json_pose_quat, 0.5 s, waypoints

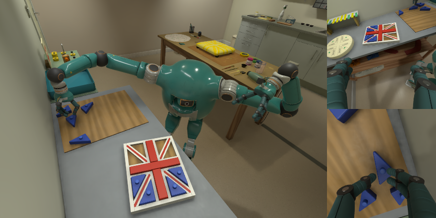R 489 -568 69, 1 1 -100, 49 -87 0, 22, tips 0 -20 145, 12 20 147, -12 19 146. L 312 308 251, 51 -53 -68, -82 -54 -20, 126, tips 0 75 145, 12 -74 147, -12 -74 147. Base. Camera 1001 138 709, -74 -23 -63, -34 94 5
{"right": {"position": [0.489, -0.568, 0.069], "rotation": [0.002, -0.967, -0.255, -0.004], "gripper": 0.022, "thumb": [0.000, -0.020, 0.145], "index": [0.012, 0.020, 0.147], "middle": [-0.012, 0.019, 0.146]}, "left": {"position": [0.312, 0.308, 0.251], "rotation": [0.105, 0.788, -0.466, 0.388], "gripper": 0.126, "thumb": [0.000, 0.075, 0.145], "index": [0.012, -0.074, 0.147], "middle": [-0.012, -0.074, 0.147]}, "base": [0.000, 0.000, 0.000]}

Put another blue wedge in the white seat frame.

{"right": {"position": [0.490, -0.567, 0.044], "rotation": [-0.002, -0.966, -0.259, -0.003], "gripper": 0.008, "thumb": [0.000, -0.013, 0.145], "index": [0.012, 0.011, 0.147], "middle": [-0.012, 0.012, 0.146]}}
